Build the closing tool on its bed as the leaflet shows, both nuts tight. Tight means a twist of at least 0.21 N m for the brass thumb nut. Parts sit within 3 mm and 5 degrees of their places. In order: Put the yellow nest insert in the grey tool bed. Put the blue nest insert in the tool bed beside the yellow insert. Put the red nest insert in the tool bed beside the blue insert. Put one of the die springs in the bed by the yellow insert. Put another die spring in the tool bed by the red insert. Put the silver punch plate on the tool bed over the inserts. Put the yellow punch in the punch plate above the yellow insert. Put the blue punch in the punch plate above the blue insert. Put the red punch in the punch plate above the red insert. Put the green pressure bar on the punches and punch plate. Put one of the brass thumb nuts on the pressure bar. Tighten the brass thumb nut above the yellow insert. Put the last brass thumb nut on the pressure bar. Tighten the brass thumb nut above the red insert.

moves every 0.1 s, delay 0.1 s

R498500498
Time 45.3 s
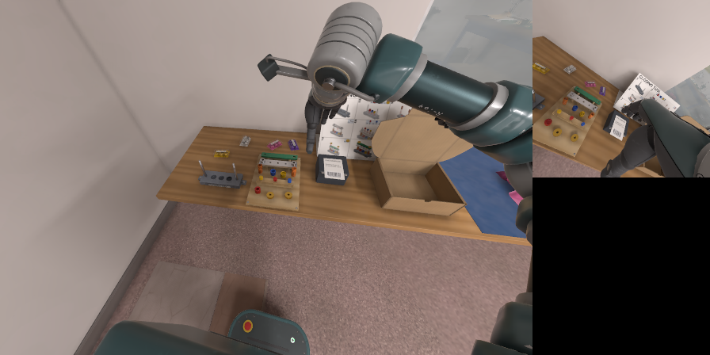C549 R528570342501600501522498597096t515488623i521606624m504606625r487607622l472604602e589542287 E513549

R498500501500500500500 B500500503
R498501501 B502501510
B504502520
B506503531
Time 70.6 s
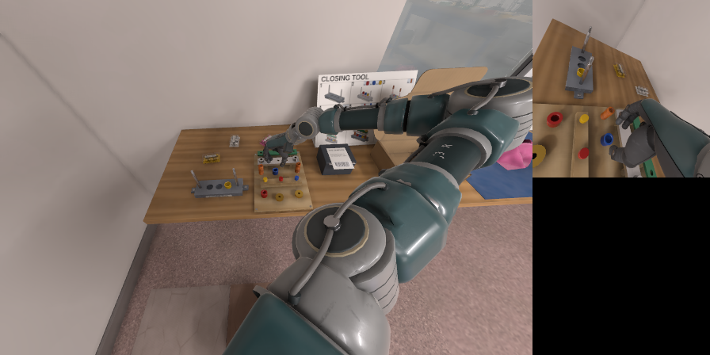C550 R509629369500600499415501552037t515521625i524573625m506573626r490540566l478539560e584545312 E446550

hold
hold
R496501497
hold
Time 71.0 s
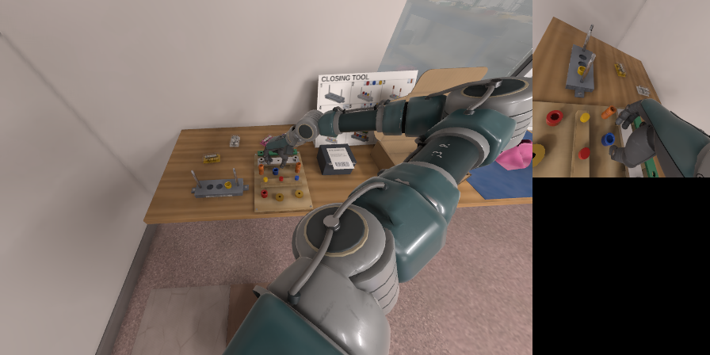C550 R509629369500600499415501552037t515521625i524573625m506573626r490540566l478539560e584545312 E446550

hold
hold
R495509497t501504499i500498499m500498499
R496517497t501508499i499496500m500496499r500500498l501500499
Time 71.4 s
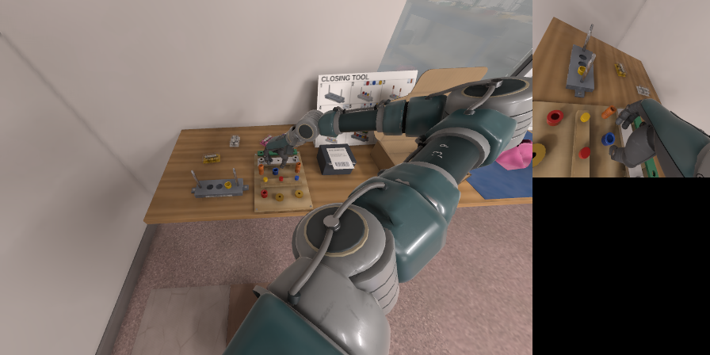C550 R509629369500600499415500552037t515521625i524573625m506573626r490540566l478539560e584545312 E446550

R496521497499501499500t500503500i500499500m500499500r500500499l501500500
R495519496t500506499i500497500m500497500r500500499l500500499
R494515496499502500500t500497500i501500500m500500501r500500501l500500501
R494511496
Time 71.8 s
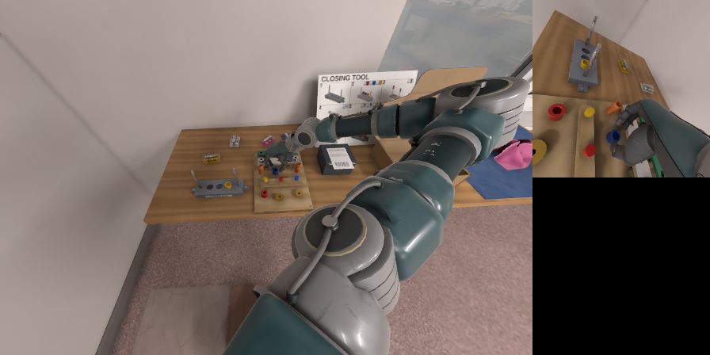C550 R509637369501600499414501551027t515527624i524570625m506570625r490540565l479539559e582547315 E446550

Ri500501500
hold
hold
Rl500500499
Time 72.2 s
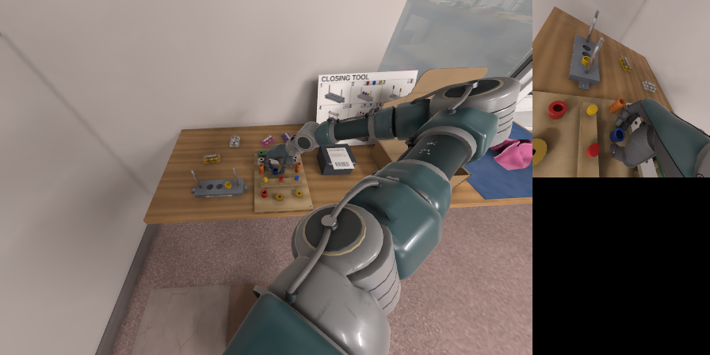C550 R509639369500600499415501552032t515524624i524570625m506570626r490540566l479539560e582547315 E446550

hold
hold
hold
Rt500504500i500496500m500494499
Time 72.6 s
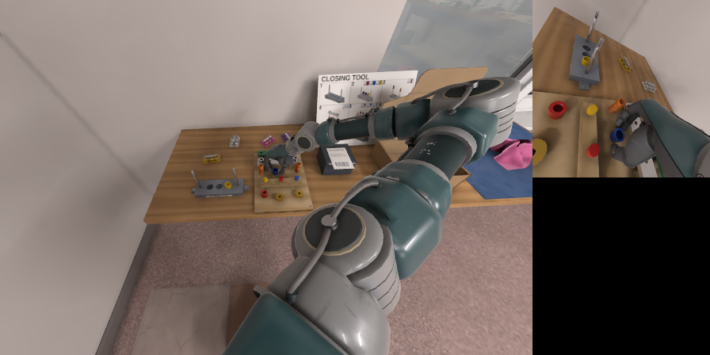C550 R509639369500600499415501552032t515523624i524570625m506570626r490540566l479539559e582547315 E446550

hold
Rt500504500i500496500m500494499
Rt500503500i500495500m500495500
Rt500503500
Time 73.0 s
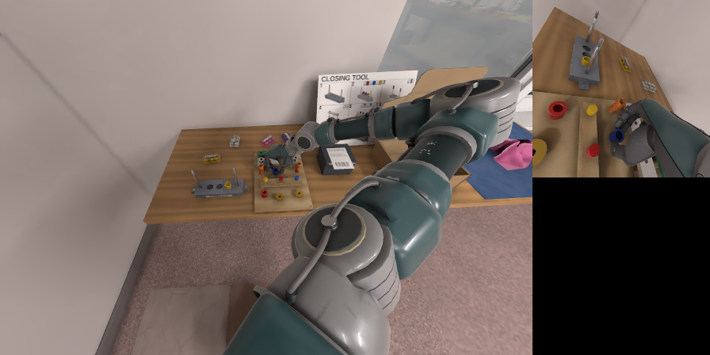C550 R509639369500600499415501552023t515527624i524566625m506564625r490540566l479539559e582547315 E446550

Rt500499500i500495500m500501500
R495502497498502500500i500495500
Ri500495500
Rt500504500i499500500m500498500
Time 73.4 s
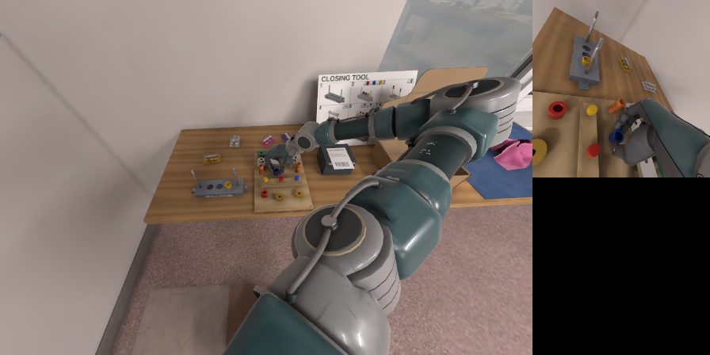C550 R509639369500600498415501552021t515526624i524561626m506564625r490540566l479539559e582547315 E446550

Rt501509498i499499499m500496499r500501498l500500499
Rr500500497l501500497
Ri500497499r500500497
R494495496t500507499i499496499m500496499r500500497l501501497
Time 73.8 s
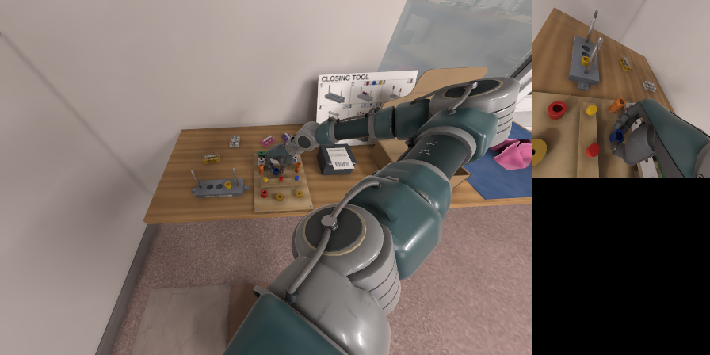C550 R509639369500600498415501552018t516529624i524561625m506563625r490540564l479539557e582547315 E446550

R495484496500502499500t500508498i499495498m500495498r500500497
R492470495501503500500r500500497l500500498
R486459494502505501500t500510497i499494498m500494498r500500497l500500498
R478456491501507502500l500500498e511494483
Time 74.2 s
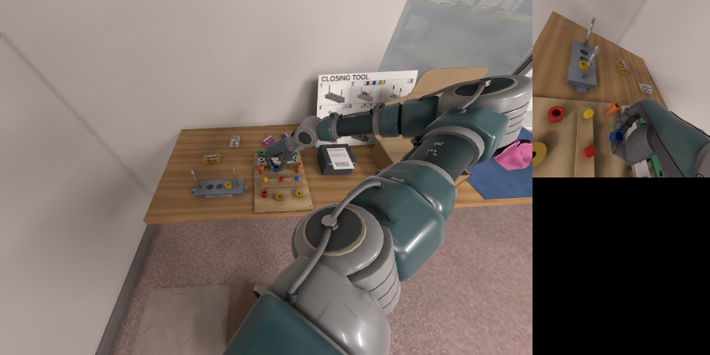C550 R508630369500600501416500554018t515529624i523561625m506562625r490540560l479540555e584544311 E446550

R469459488501508502500t501511498r500501497l500501498e507497489
R461465485502508502500l500501498e504500495
R456471483502508502500t501513497m500494498
R452478483502507502500t501514496i499493498m500493497r499501499l500501499
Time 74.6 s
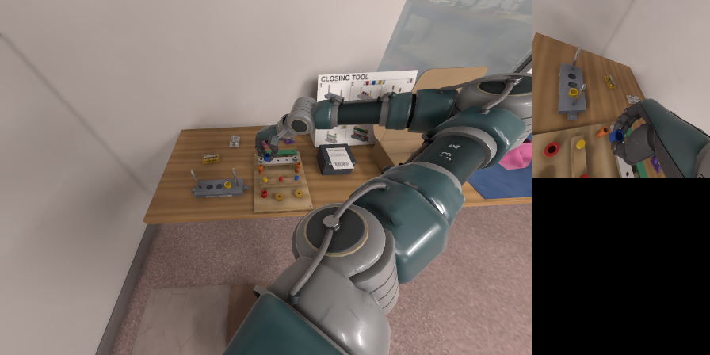C550 R496612365496600505423494564017t515529624i523560625m506562625r491541557l479541552e583545313 E446550

R450486482502507502500
R448495481502507502500r499501499
R448503481502507502500r500501499
R450512482503507502500
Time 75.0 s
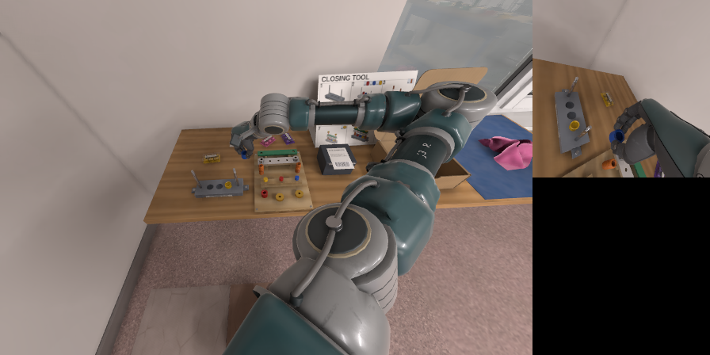C550 R476606358493599509431489571017t515529624i524560625m506562625r490542556l478541551e572555327 E446550

R453523483503507502500
R459534486503507502500
R468543489503508503500
R479544492502507503500
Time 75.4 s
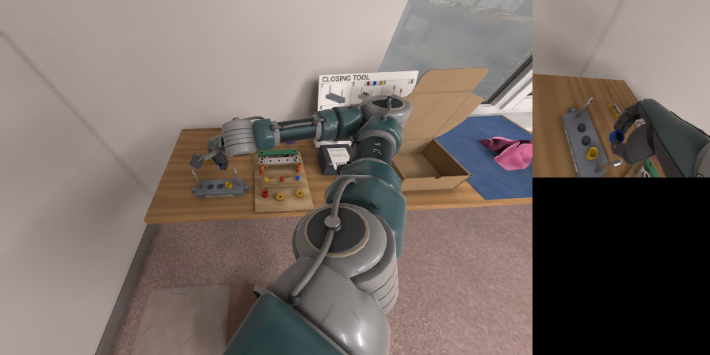C550 R459616351491599514439483578017t515529624i524560625m506562625r490542556l478542551e555568338 E446550

R489541495502506502500
R495532498502504501500
R497522499501502501500
R498513500
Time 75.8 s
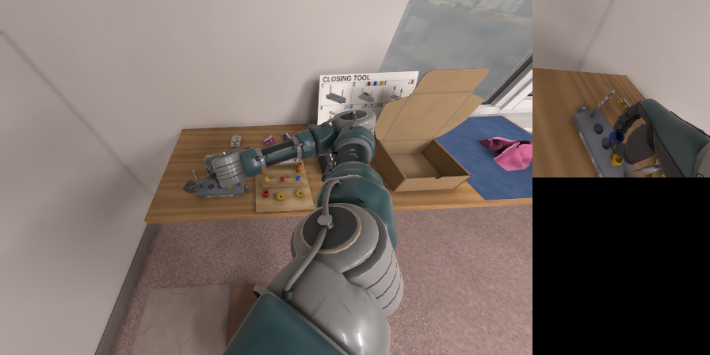C550 R456631350489598517446479582017t515529624i524560625m506562625r490542556l478542551e550574339 E446550

R497506500500501500500
hold
hold
R498502500
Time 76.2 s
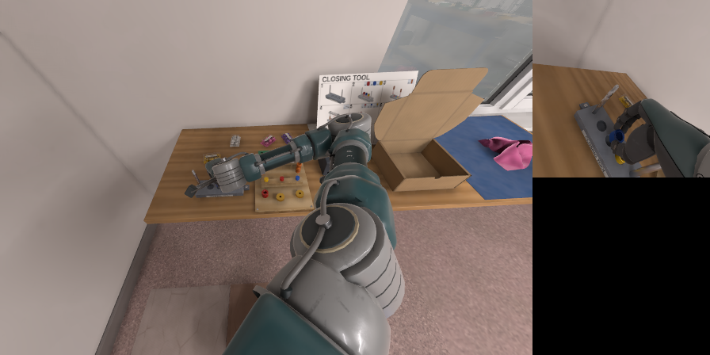C550 R455632350489598518447479582017t515529624i524560625m506562625r490542556l478542551e549575339 E446550

hold
hold
hold
R497505500501500498500
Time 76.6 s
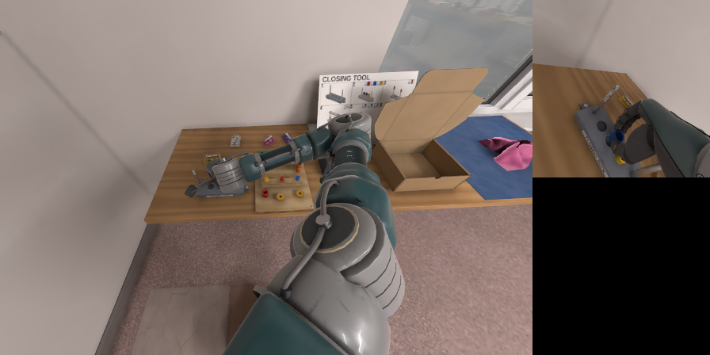C550 R455633350489598518447479582017t515529624i524560625m506562625r490542556l478542551e549575339 E446550

R496509501502500497500
R496510501502500497500
R497509500
R499506498
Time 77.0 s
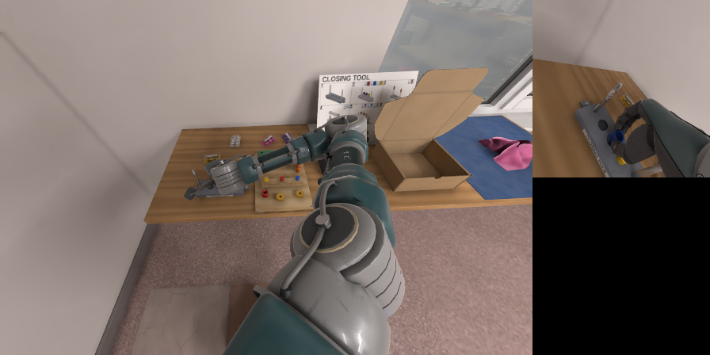C550 R455635350492598520446479582017t515529624i524560625m506562625r490542556l478542551e547577339 E446550

R501503497498500499500
R500502498495500497500
R498502501491500494500
R496503502489500493500
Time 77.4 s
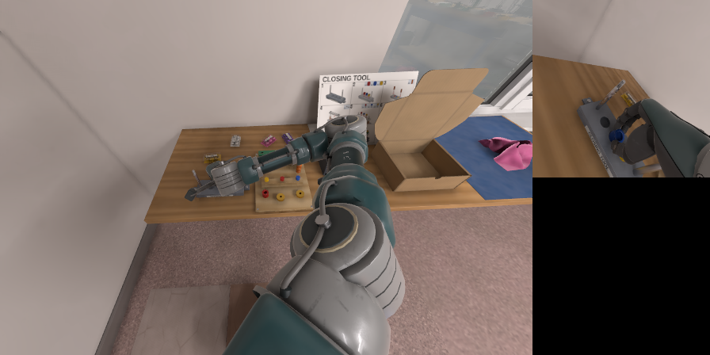C550 R456636350495599515446484583017t515530624i524561625m506563625r490542556l478542551e547577340 E446550

R496503502489500493500
R496504502492500494500e509485500
R497505501495500496500t502513496i499493498r500501500e511487499
R497505500
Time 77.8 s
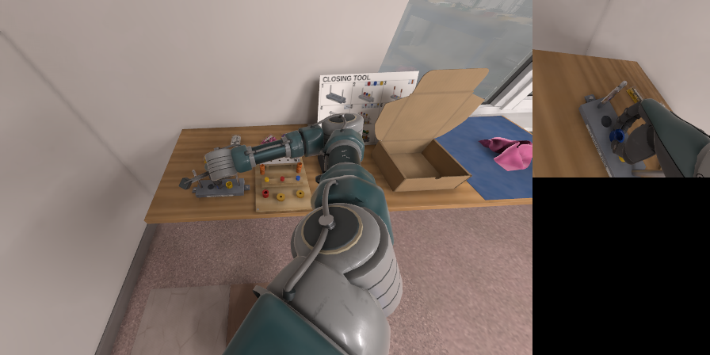C550 R455636350504600502445500584017t515530624i524561625m506563625r490542556l478542551e544575341 E446550

R498505500
R498504500499500500500
hold
hold
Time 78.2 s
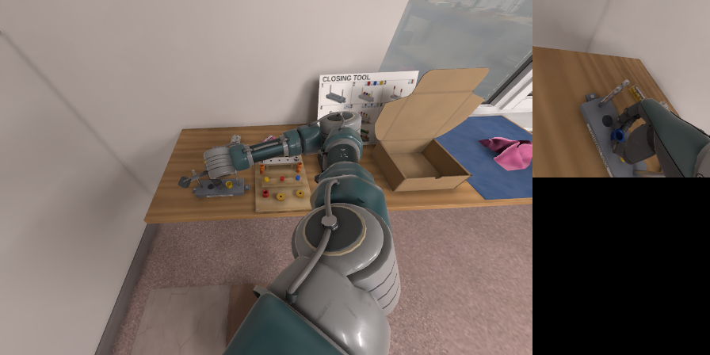C550 R455637350504600501445502584017t516530624i524561625m506563625r490543556l478542551e544575341 E446550

Rt501510498i499495499m500494498
Rt500503499i500498499m500498499
Rt500499500i500501500m500501500
Rt500499500m500501500
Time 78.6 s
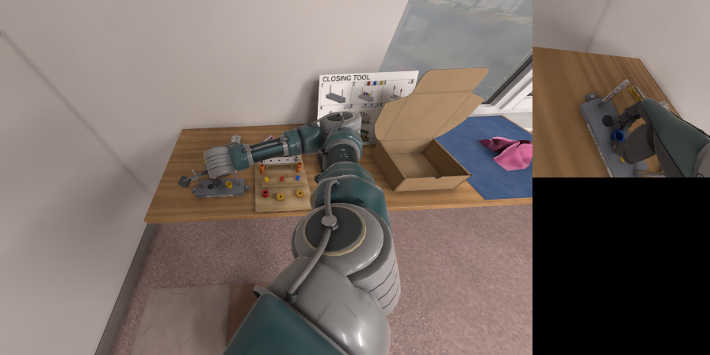C550 R455637351504600501445502584018t516529624i525561625m506563625r490543556l478542551e544575341 E446550

Rt500499500i500502500m500502500
Rt500498500i500503500m500502500
Rt500494500i500507500m500506500r500499501l500499501
Rt500493500i500510500m500508500r500500503l500499504
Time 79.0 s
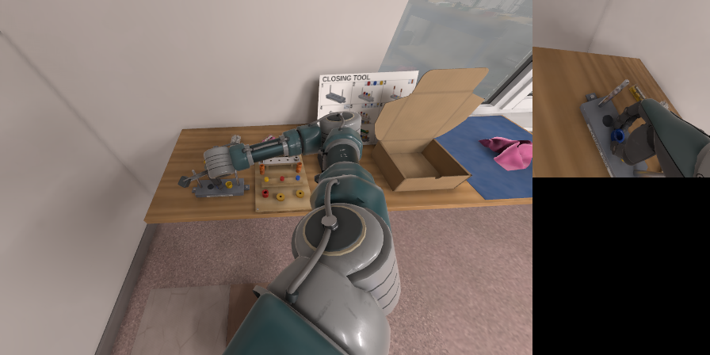C550 R455638350504600500445502584022t516527624i525563625m506565625r490543556l478542551e544575341 E446550

Rt500495500i499507500m500506500r500499504l500499503
Rr500499503l501499506
Rr500497504
Rr500498504l501499504
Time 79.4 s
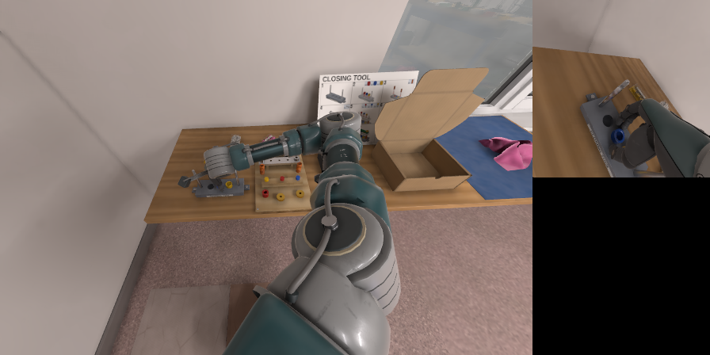C550 R455638350504600500445502584036t515521624i524572625m506573625r490541561l478540557e544575341 E446550

hold
Rr500500502
Rr500500502
hold
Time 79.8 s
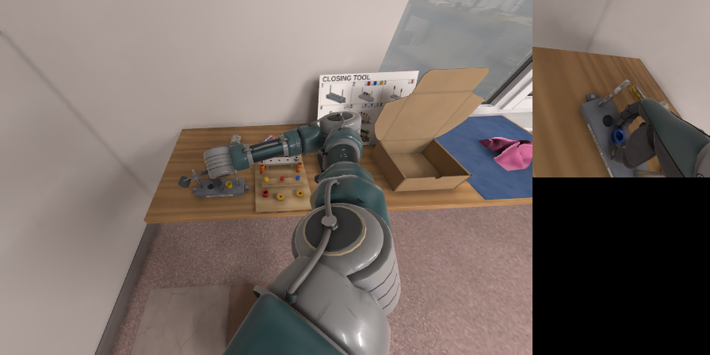C550 R455638350504600500445502584037t515521624i524572625m506573625r490540564l479539559e544575341 E446550

hold
R498489500
R499474500500499500500
R503460498500496500500
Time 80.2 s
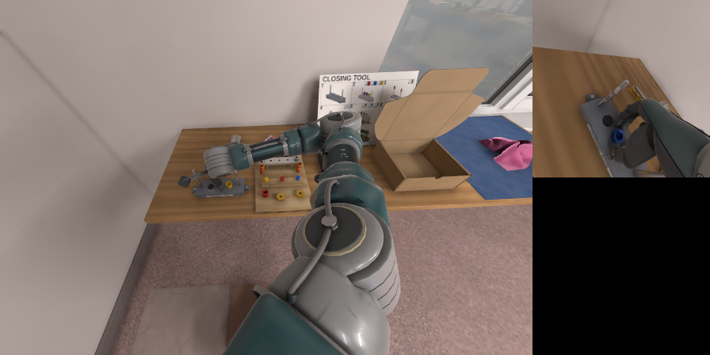C550 R455634351504600501445502584037t515521624i524572625m506573625r490540566l479539559e545574341 E446550

R509453497500495500500
R519452495500494501500
R529458493499494501500
R539471491499494500500
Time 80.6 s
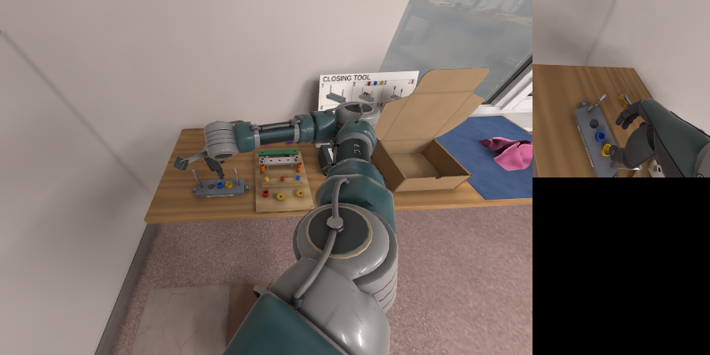C550 R462614349503600501439501579037t515521624i524572625m506573625r490540566l479539559e557564337 E446550

R546484489499494500500
R549500488499494500500
R548513488499494500500e565459437
R544525489499494500500e554463437
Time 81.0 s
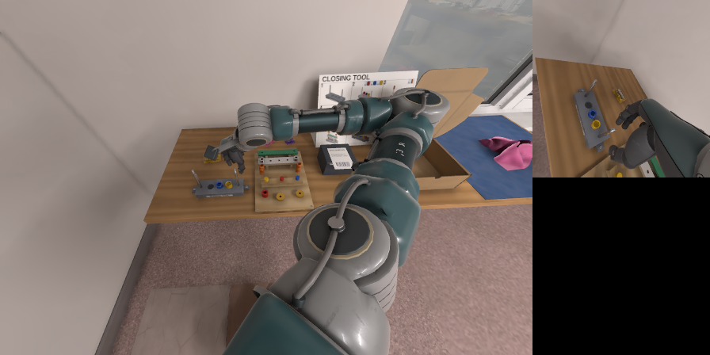C550 R481609345502600501433500574037t515521624i524572625m506573625r490540566l479539559e578551321 E446550

R538534490499494500500e542468443
R527538492499495500500
R516538494499495499500
R506530497
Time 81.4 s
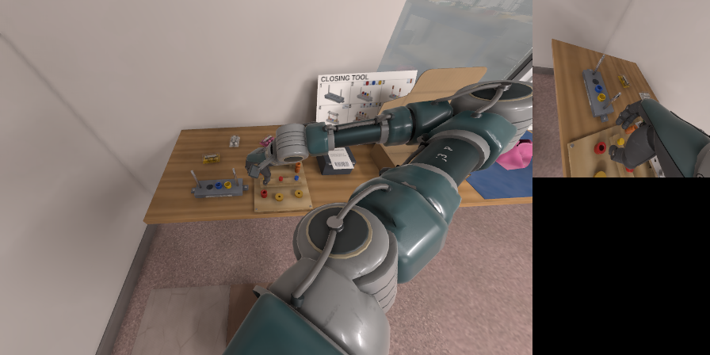C550 R496622342500600500427500569037t515521624i524572625m506573625r490540566l479539559e585546310 E446550

R500521498499498499500
R497512498
hold
hold
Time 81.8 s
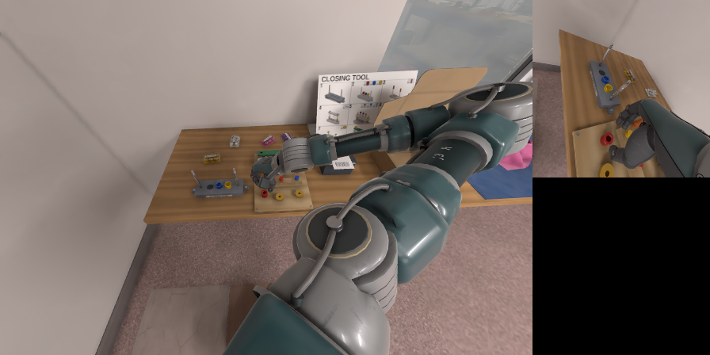C550 R498628342501600500425500567037t515521624i524572625m506573625r490540566l479539559e586546310 E446550

hold
hold
hold
hold
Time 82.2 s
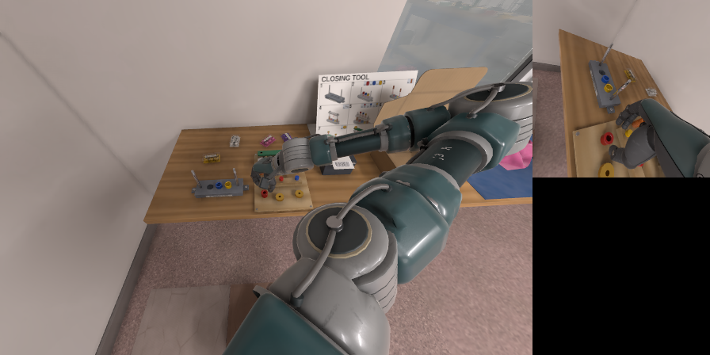C550 R498628342500600500425500567037t515521624i524572625m506573625r490540566l479539559e586546310 E446550

R496512498t500502500i500499500m500499500
R497520498t500506499i500497499m500497499r500501499l500500499
R497524498t500501500i500499500m500499500r500501501l500500501
R497522497t500506499i500497499m500497499r500501500l500500499
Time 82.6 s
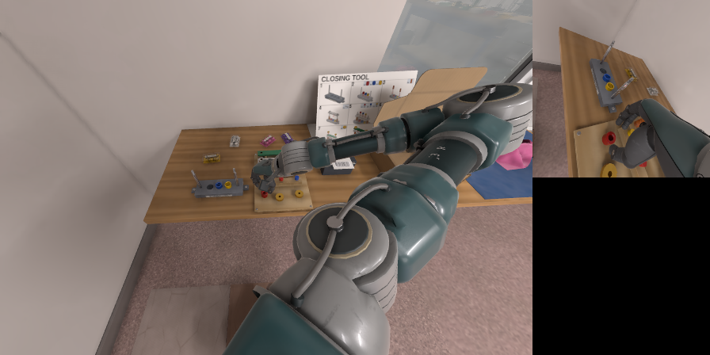C550 R498633342501600500425501567032t515524624i523570625m506571625r490540565l479539559e584548313 E446550

R498518498t500499500i500500501m500500501r500500501l500500501
R498513498t500503500i500499500m500498500r499500500l500500499
Rt499498501i500501501m500501501l500500501
R497504499500500500500
